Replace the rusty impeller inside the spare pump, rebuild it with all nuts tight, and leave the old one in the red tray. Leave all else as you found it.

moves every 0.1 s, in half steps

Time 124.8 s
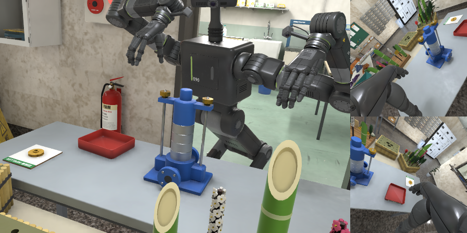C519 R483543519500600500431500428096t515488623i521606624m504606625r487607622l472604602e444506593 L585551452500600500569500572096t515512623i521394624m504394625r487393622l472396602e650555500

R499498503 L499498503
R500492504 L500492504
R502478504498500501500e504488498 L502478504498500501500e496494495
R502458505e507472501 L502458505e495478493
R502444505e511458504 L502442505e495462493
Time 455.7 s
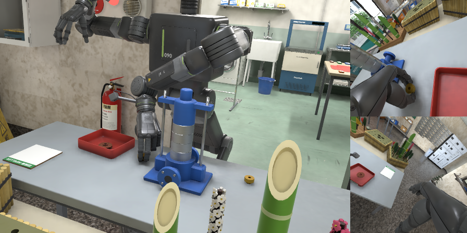C519 R408534559500600500451500413096t515488623i521606624m504606625r487607622l472604602e397522646 L485611475500600500475500597024t515473625i524434626m506434625r490460566l479461560e538522469

Lt501490497i499503498m500503498r500500498l500500498
Lt502482494i499507497m500506496r500500497
Lt502480493i499510497m500509496l501500497
Lt502482494i499511497r500500497l501499497
Lr500500497
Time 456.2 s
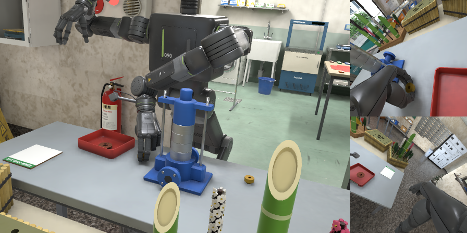C519 R408534559500600500451500413096t515488623i521606624m504606625r487607622l472604602e397522646 L485611475500600500475500597019t515469623i524434625m506436624r490460563l479461557e538522469

Lm499509497l501500498
L501488502r500500497l500500498
L501470502e501478502
L502442499m500508497r500499497l500500498e507458501
L502416499e513442501
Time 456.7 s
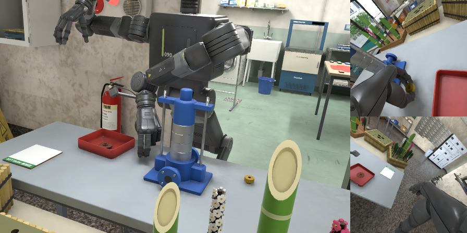C519 R408534558500600500451500413096t515488623i521606624m504606625r487607622l472604602e397521646 L485606476500600500475500597018t515469624i524435625m506437624r491460559l479460554e538518469

L502396499t501482494l500499498e522434499
L502386499r499499498e525430502
Re499502498 L502384499500494500500e522430506
L502384499500486500500e516436511
L502384499500468500500r500498499l500499499e501438517
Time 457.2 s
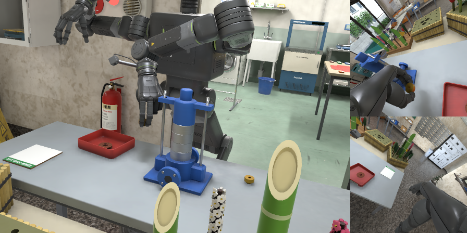C519 R408534559500600500451500413096t515488623i521606624m504606625r487607622l472604602e397522646 L485579475500600500471500596018t515469624i524435625m506437624r490459556l478459552e544502470

L503382497500446500500e485420531
L508384492502424499500e474392551
L513384481502412499500e478392558
L526396464500404500500t504483495i498512497m500505499e489418549
L542410446499398498500e501446532
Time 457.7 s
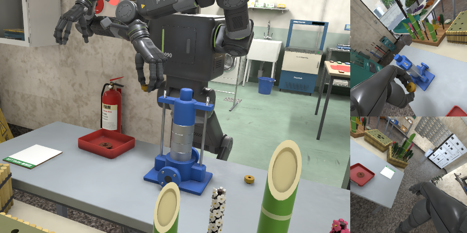C519 R408534559500600500451500413096t515488623i521606624m504606625r487607622l472604602e397522646 L487552472500600500421500561017t514469623i524435625m506439624r490457556l478458551e541480480

L553434433499400498500e507464521
L560456423500408500500e510482509
L553478428500426500500e512500497
L543488444500448500500
L525498467500472500500
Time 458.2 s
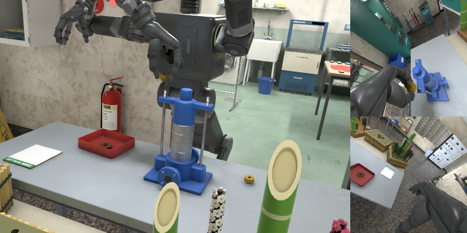C519 R408534558500600500451500413096t515488623i521606624m504606625r487607622l472604602e397522646 L499541456500600500400500496017t515469624i524434625m506439625r490457556l478458551e544476481

L513500485500488500500
hold
hold
hold
L499514503
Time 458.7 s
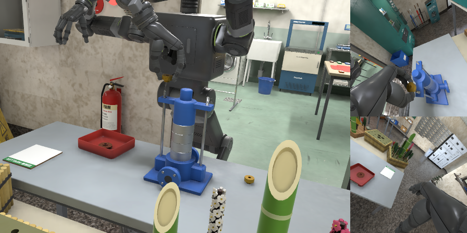C519 R408534559500600500451500413096t515488623i521606624m504606625r487607622l472604602e397522646 L501542454500600500400500490017t515469624i524434625m506439625r490457556l478458551e544477481

L496526506
L496532506
L499526503
L503520501
L503516501
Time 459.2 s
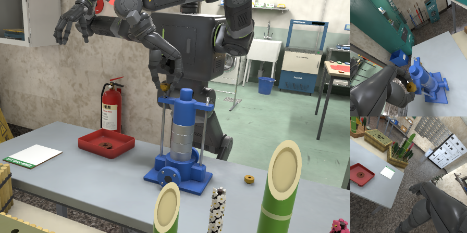C519 R408534559500600500451500413096t515488623i521606624m504606625r487607622l472604602e397522646 L500548455500600500400500491017t515468624i524434625m506439625r490457556l478458551e543480479

L503518501
L502522499500504500500
L504516498500520500500t504483494i497513496
L504504500500542500500
L504500500500574500500e526474510
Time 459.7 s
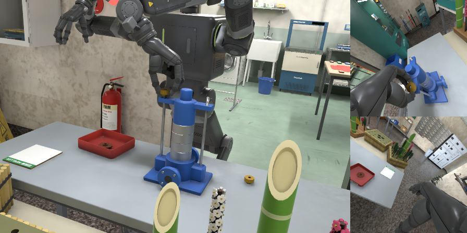C519 R408534559500600500451500413096t515488623i521606624m504606625r487607622l472604602e397522646 L500552455500600500400500509017t516469624i523434625m506439624r490457556l478458551e544480479

L506500499501600502500
L508500499501616502500
L507500497500618500500e578478503
L505500496500618500500t501482494m500502498e586486501
L505500496500618500500
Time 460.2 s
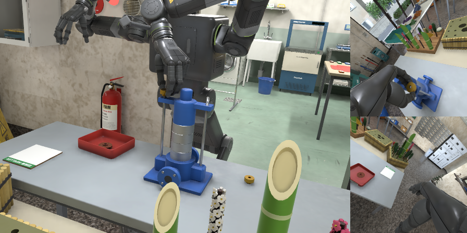C519 R408534559500600500451500413096t515488623i521606624m504606625r487607622l472604602e397522646 L501552455500600500451500587017t516469624i523434625m506439624r490457556l478458551e560474480

L505500496501620502500e622536483
L505500496500618500500
L502500495500618500500
L502500495500616500500e612554505
L502500495500608500500t501483494
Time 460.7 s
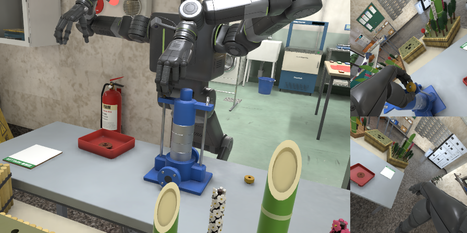C519 R408534559500600500451500413096t515488623i521606624m504606625r487607622l472604602e397522646 L502552454500600500546500589017t516468624i523434625m506439624r490457556l478458551e588485478

L500500496500600500500
L500500496500594500500
L498500496503590501500
L498500496501588502500e516562486
L498500496500590500500e500578476
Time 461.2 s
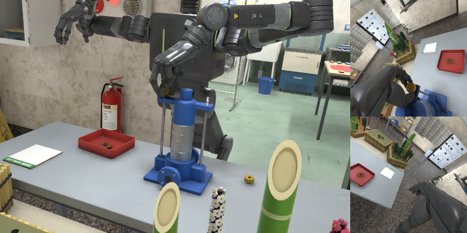C519 R408534559500600500451500413096t515488623i521606624m504606625r487607622l472604602e397522646 L501552453500600500595500531017t515468623i523434625m506438624r490457556l478458551e600497478

L498500496500594500500e484588468
L497500499500600500500e461578467
Re501498502 L497500499500608500500
L497500499500616500500
L496500502499620498500
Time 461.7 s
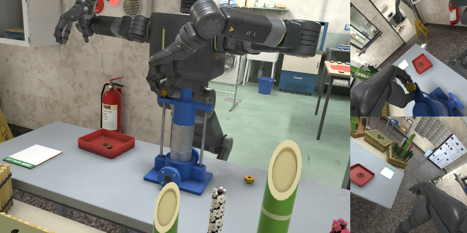C519 R408534559500600500451500413096t515488623i521606624m504606625r487607622l472604602e397522646 L500552453500600501584500446017t515468623i523433625m506438624r490457556l478458551e590512470

L496500502500622500500
L497500503498622501500e383500478
L497500503498620501500
L500500504497620499500e388486495
L500500504499618498500e398456508
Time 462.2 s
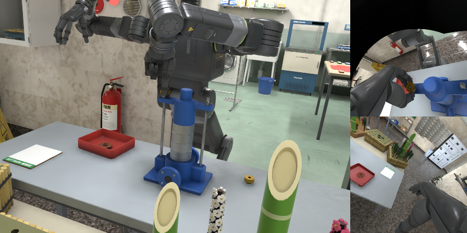C519 R408534558500600500451500413096t515488623i521606624m504606625r487607622l472604602e397522646 L499552454499600501499501400017t515468623i523434625m506438624r490457556l478458551e563513465

Re502498504 L501500506499610498500e414420518
L502498504497600499500i499514495m500503500e428402530
L503498503497570499500e452428526
L504498500497534499500
hold
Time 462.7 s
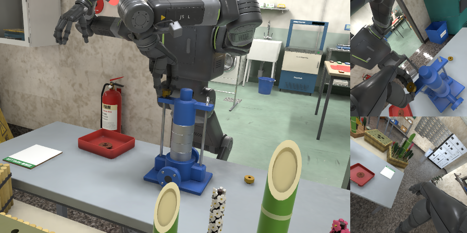C519 R408534559500600500451500413096t515488623i521606624m504606625r487607622l472604602e397522646 L499552454500600501443501418017t515468623i524434625m506439624r490457556l478458551e548498470

hold
hold
hold
hold
L504500498
hold
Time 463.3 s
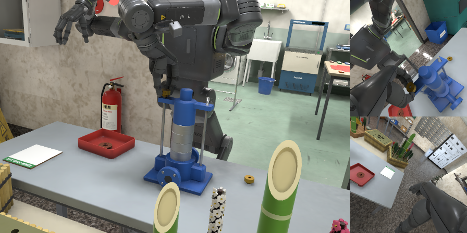C519 R408534559500600500451500413096t515488623i521606624m504606625r487607622l472604602e397522646 L499552454500600500443500418017t514468623i524434625m506438625r490457556l478458551e548497470

hold
L504500498500498500500t502489497i498509497m500502499
L504498498500494500500t500497500i500502500m500501500
L504498498500486500500t500501500i500499500m500499500
L502498499500470500500t500501500i500498500m500499500
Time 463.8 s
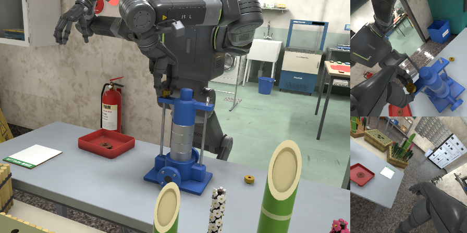C519 R408534559500600500451500413096t515488623i521606624m504606625r487607622l472604602e397522646 L499552454500600500449500414020t513470624i525433625m506437625r490457556l478458551e549498470

L502496499501438502500t501502500i500498500m500498500e536496497
L504496498498404501500t501502500i500498500m500498500
L504494500500386500500t501503500i500497500m500497500
L504496500500380500500e609514495
L503494501501378502500i500499500
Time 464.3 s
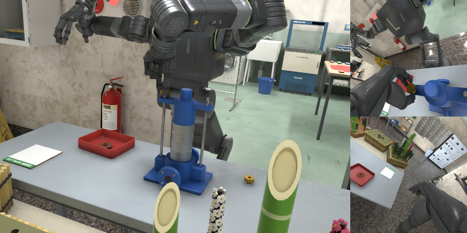C519 R408534558500600500451500413096t515488623i521606624m504606625r487607622l472604602e397522646 L500551454501600499529499404027t514473624i524429625m506434625r490457556l478458551e565498468

L503494501501378502500t500501500i500502500m500497500r500501502l500501501
L503494501499378503500i500502500r500502504l500501503
L503496501499378503500t501501500r500502502e607480534
L501496502499382503500r500500502
L501494502501388502500r500500503l500500502e567454543
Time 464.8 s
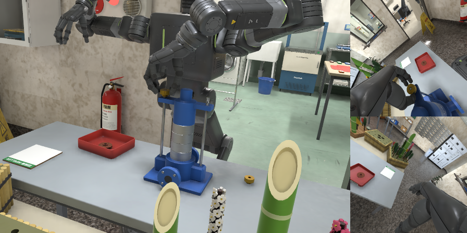C519 R408534559500600500451500413096t515488623i521606624m504606625r487607622l472604602e397522646 L500551454501600500594499465029t515475624i524431625m506431625r490459559l478459554e591496474

L501496502499400503500
L501496502499410503500e517426543
L501498502501416502500i499499500m500499500r500500502l501500502
L500496500500422500500t500501500r500500502
L500498500500426500500e463424536
